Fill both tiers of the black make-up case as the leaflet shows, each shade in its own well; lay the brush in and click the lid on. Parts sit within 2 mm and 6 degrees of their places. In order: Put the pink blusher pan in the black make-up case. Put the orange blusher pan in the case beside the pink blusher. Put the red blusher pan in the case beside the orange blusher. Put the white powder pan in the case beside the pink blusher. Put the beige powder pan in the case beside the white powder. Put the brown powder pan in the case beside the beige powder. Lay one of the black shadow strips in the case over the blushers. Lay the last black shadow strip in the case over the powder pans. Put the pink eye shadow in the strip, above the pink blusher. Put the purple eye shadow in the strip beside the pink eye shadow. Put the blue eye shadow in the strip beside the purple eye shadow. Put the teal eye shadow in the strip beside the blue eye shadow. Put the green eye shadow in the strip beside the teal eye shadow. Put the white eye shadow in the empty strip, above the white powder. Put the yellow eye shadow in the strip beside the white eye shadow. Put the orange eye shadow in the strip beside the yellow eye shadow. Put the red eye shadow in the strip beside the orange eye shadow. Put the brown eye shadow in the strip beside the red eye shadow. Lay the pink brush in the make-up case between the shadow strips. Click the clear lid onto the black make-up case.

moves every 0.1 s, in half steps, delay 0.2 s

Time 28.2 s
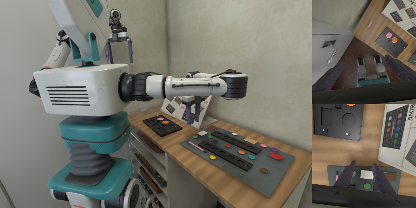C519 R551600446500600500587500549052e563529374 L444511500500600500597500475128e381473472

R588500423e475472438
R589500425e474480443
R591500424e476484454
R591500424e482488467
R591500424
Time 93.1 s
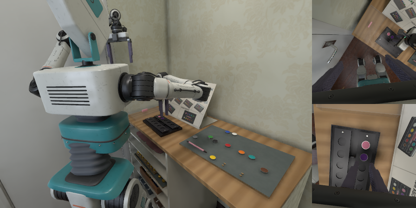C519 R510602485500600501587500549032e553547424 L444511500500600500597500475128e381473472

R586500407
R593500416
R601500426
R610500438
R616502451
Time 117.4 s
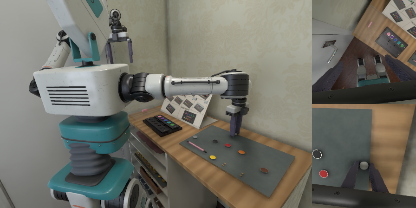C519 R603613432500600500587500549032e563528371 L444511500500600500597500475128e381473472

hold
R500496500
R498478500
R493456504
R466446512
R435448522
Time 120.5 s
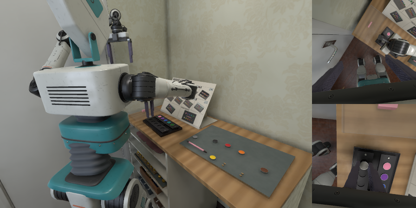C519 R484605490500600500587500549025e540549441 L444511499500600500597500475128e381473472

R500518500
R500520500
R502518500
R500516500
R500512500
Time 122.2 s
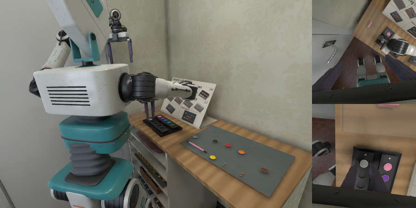C519 R484606489500600500587500550033e540550440 L444511500500600500597500475128e381473472

R579482427
R585494419
R587500417
R587500419
R587502417
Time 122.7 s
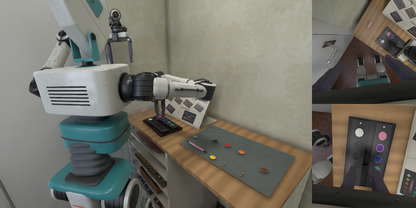C519 R504600471500600501587500549033e555545421 L444511500500600500597500475128e381474472

R582502414
R579500411
R574500408
R569500403
R564500400
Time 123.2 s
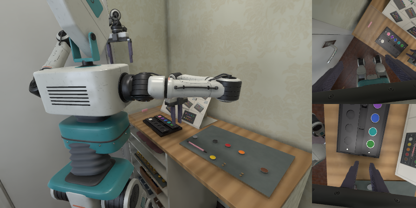C519 R527600446500600501587500549033e564534384 L444511500500600500597500475128e381474472

R559500395e448432371
R552498393e433440378
R550498393e422442391
R552500393
R551502391
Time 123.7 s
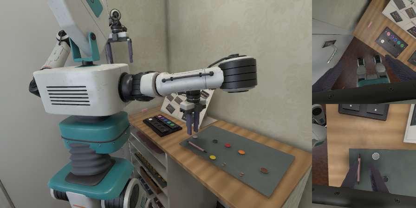C519 R543600417499600501587500549033e552515348 L444511499500600500597500475128e381473472

R547508398
R542516409e438484458
R531524433498500499500e463496474
R516530463e487500489
R507524486
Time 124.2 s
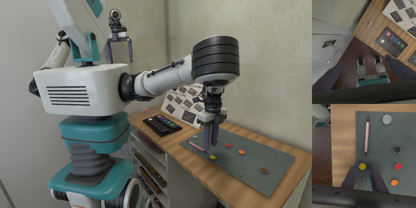C519 R554602392499600501587500549033e530504328 L444511499500600500597500475128e381473472

hold
R500502500
hold
hold
R500516500
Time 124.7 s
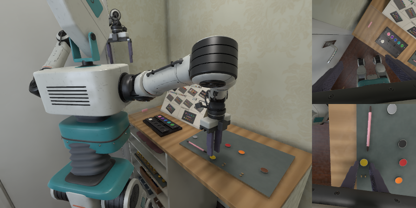C519 R556607387500600500587500549033e529504327 L444511500500600500597500475128e381473472

R499532502
R499532502
R500522500500500500484
R500510498
hold
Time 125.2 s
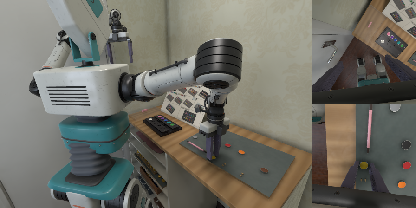C519 R556612387500600500587500549033e531506328 L444511500500600500597500475128e381473472

hold
hold
hold
R500496500
R499478502
R496458507e483494490
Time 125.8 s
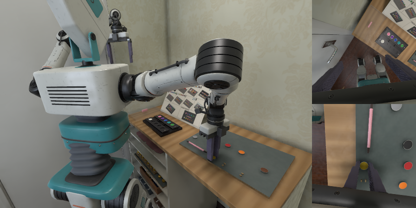C519 R556614387500600500587500549025e532506329 L444511500500600500597500475128e381473472

R487448530e495496495
R474448560e522504515
R462464588
R454484606
R451496611
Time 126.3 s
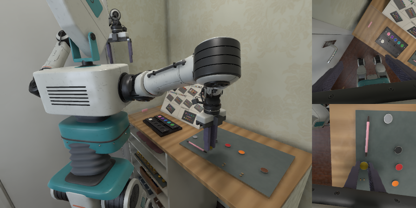C519 R553603394500600500587500549025e532505329 L444511499500600500597500475128e381473472

R451498613
R447500612
R444500608
R437500604
R430500602
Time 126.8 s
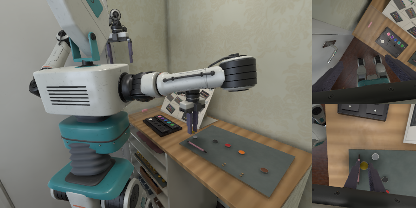C519 R541600421500600499587500549025e556517353 L444511499500600500597500475128e381473472

R425502597
R420502592e501560640
R412500587e486548637
R409498584
R409500582502500501500
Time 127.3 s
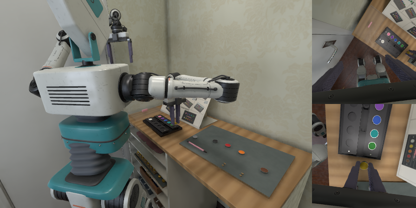C519 R520600452500600499587500549025e564537392 L444511500500600500597500475128e381473472

R408502580
R415506574
R425512566
R449520545
R473522523
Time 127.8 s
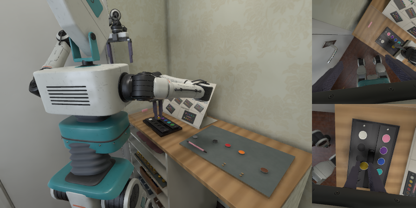C519 R496601475500600499587500549025e552547427 L444511500500600500597500475128e381473472

R490516509
hold
hold
hold
R500508498
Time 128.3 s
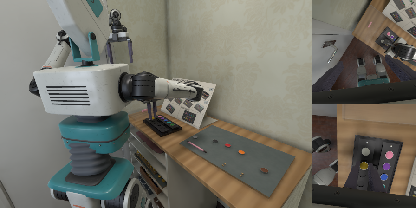C519 R488605482500600500587500549025e545550434 L444511499500600500597500475128e381473472

R500518498
R500520500
R500518500
R500516500
R502512500
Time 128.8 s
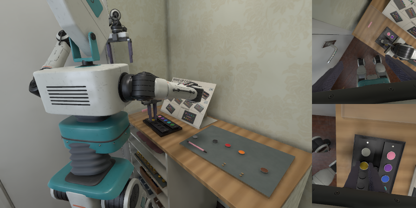C519 R488608481500600500587500549025e546551434 L444511500500600500597500475128e381473472

R500506500
R500502500
hold
hold
R500500500500500500510
R500500500500500500507
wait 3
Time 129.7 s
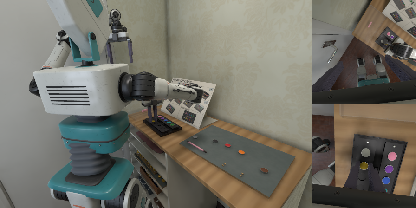C519 R489610481500600500587500549025e546552433 L444511500500600500597500475128e381473472

hold
R502488500
R503468497
R522458480
R549460457
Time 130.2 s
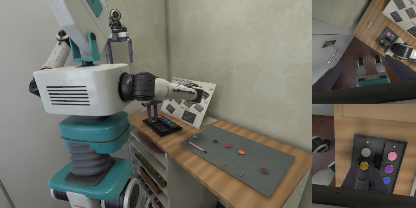C519 R489609481500600500587500549032e546551433 L444511500500600500597500475128e381473472

R574470439
R589484427
R594494421
R595498419
R595500419
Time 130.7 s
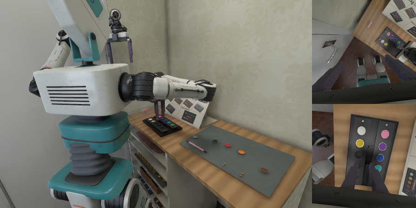C519 R504600468500600501587500549032e557545416 L444511500500600500597500475128e381473472

R595500419
R596500421
R595500419
R595500419
R595500419e463444392
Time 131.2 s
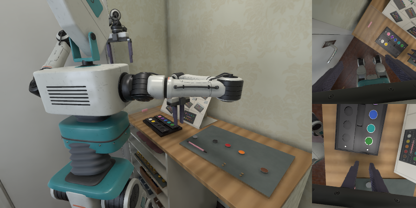C519 R527600448499600501587500549032e564531378 L444511499500600500597500475128e381473472

R597500418e457454408
R596500421
R595500419
R596498421
R595500419e470486462
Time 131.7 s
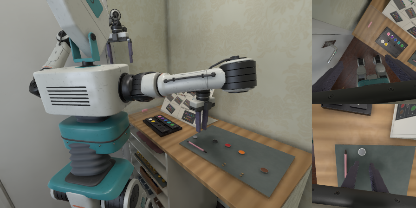C519 R557600423499600501587501549032e553515350 L444511500500600500597500475128e381474472

R595502419
R591508424
R582516431
R563522447
R535530473
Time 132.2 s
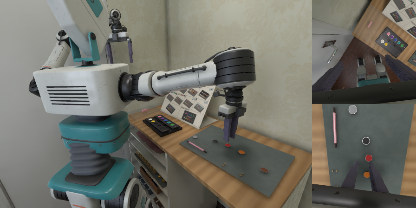C519 R583601400499600501587501549032e545510340 L444511499500600500597500475128e381473472

R512526491
R503512497
hold
R500500500500500498500
hold
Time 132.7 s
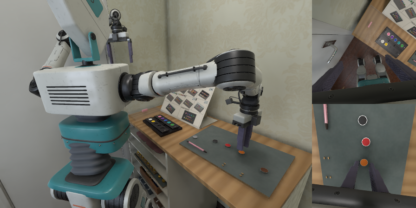C519 R592607393499600500587500549032e546511340 L444511500500600500597500475128e381473472

hold
R499518502e505510503
R499534502e508514506
R499530502
R500520500500500500484
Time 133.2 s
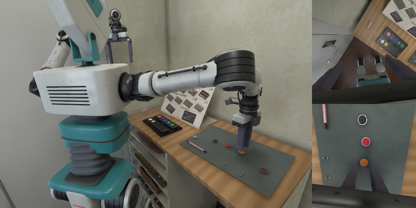C519 R592608393500600500587500549032e546512340 L444511499500600500597500475128e381473472

R500510500
hold
hold
R500496500
R498480500
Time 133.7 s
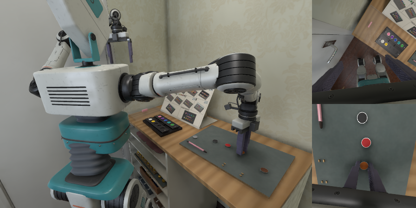C519 R592613393500600500587500549025e548513342 L444511499500600500597500475128e381474472

R493460504
R476448518
R454448538
R431464556e500496502
R416480568e508504508
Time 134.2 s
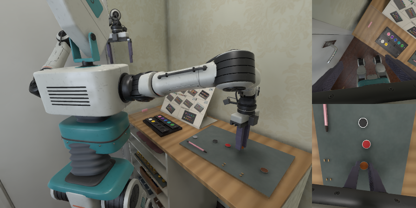C519 R589606395500600501587500549025e545511340 L444511499500600500597500475128e381474472

R409492574e517506519
R407500572e526514531
R407502574
R407500574
R409500574
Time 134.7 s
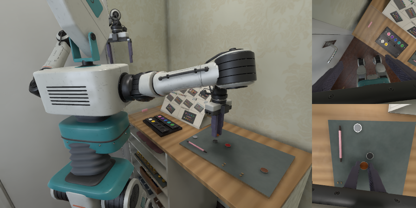C519 R566600413501600500587500549025e549512344 L444511499500600500597500475128e381473472

R409500574
R407502572
R407500572
R409500574
R409500574
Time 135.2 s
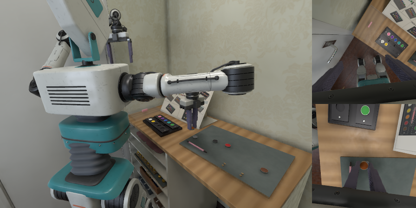C519 R541600434500600500587500549025e560522363 L444511499500600500597500475128e381473472

R407500574
R407500574e489552632
R407502574e475542632
R409502574
R413506567
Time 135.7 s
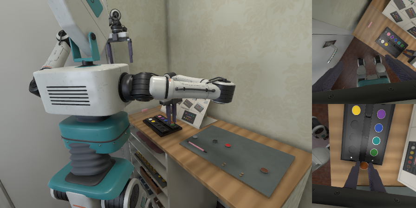C519 R515600455500600499587500549025e563540398 L444511500500600500597500475128e381473472

R426512559
R450518539
R474522521
R491516506
hold
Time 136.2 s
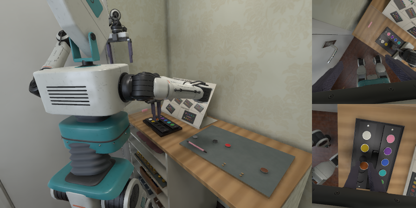C519 R495602471501600499587500549025e552548426 L444511500500600500597500475128e381473472

R500500500
hold
hold
R500508500
R500518500
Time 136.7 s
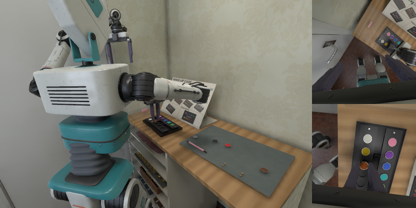C519 R493605473500600500587500549025e551550426 L444511500500600500597500475128e381473472

R502520500
R500518498
R500516498
R500512500
hold
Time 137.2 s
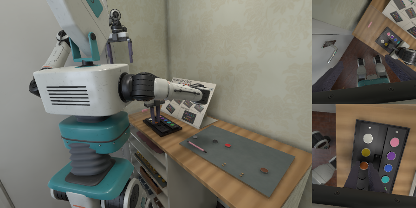C519 R493609472500600500587500549025e551551425 L444511500500600500597500475128e381473472

hold
R500502500500500500510
R500502500500500500507
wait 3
R500500500
R500496500
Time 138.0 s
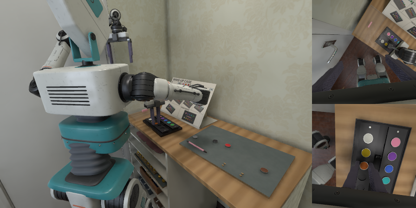C519 R493610473500600500587500549032e551552425 L444511499500600500597500475128e381473472

R502480500
R509464494
R532460478
R556464460
R577474444
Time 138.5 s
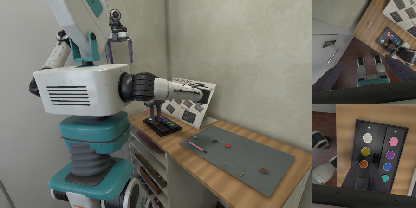C519 R494606472500600500587500549032e552550425 L444511500500600500597500475128e381473472

R588486437
R593496434
R594500432
R592500432
R592500432
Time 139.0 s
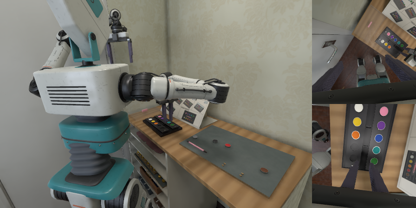C519 R515600457500600501587500549032e563541399 L444511500500600500597500475128e381473472

R594500432
R594500432
R595500434e470446411
R595500434e466456420
R594500432
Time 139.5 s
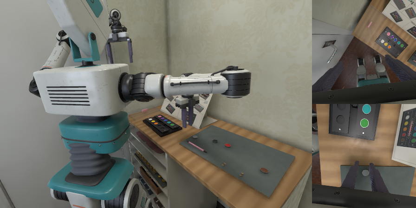C519 R539600439500600500587500549032e561523365 L444511499500600500597500475128e381473472

R592500432
R592502432
R591504434
R582512441e484494477
R570520450
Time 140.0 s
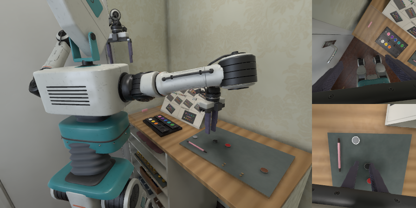C519 R565600420499600500587500549032e552512348 L444511499500600500597500475128e381473472

R544526469
R517528486
R503520497
hold
R500500500
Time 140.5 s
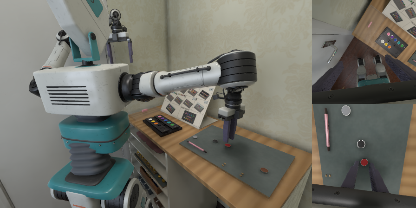C519 R582605407499600501587500549032e550512345 L444511499500600500597500475128e381473472

hold
R500502500
R498518500
R499532502
R500528502
R500520500500500500484
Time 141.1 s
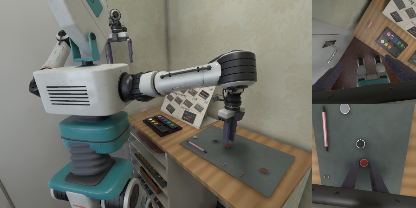C519 R583608407500600500587500549032e550512346 L444511500500600500597500475128e381473472

R500510500
hold
R500500500
R498498500
R498480500
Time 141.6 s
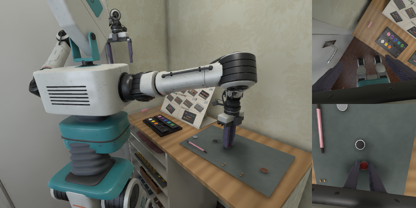C519 R582613407500600500587500549025e552513347 L444511500500600500597500475128e381473472

R495458503
R474448519
R449448535e497502497
R424464550e505508505
R408480562e515510521
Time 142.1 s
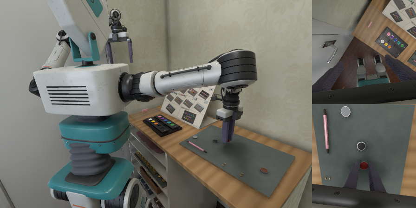C519 R580606409500600500587500549025e550511346 L444511499500600500597500475128e381473472

R403492565e526518537
R401500566e532530548
R399500566e536538561
R399500566
R401500566
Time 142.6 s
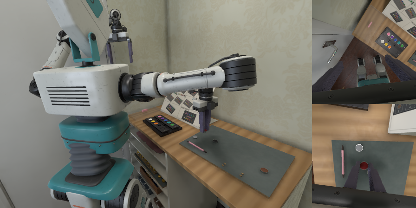C519 R555600426500600500587500549025e555516353 L444511500500600500597500475128e381474472

R401502566
R401502566
R401500567e509560628
R401500567e495556631
R401502566
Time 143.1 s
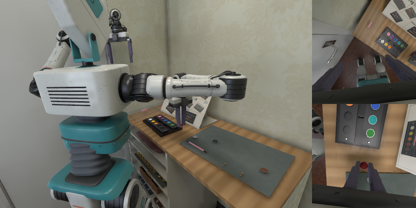C519 R527600444500600500587500549025e564532379 L444511499500600500597500475128e381474472

R407508558
R420512553
R447518536
R471522517
R489516507
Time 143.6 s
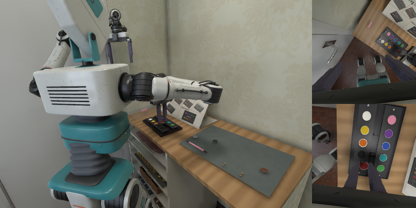C519 R502602461500600499587500549025e558546414 L444511500500600500597500475128e381473472

hold
hold
hold
R500508498
R500518498
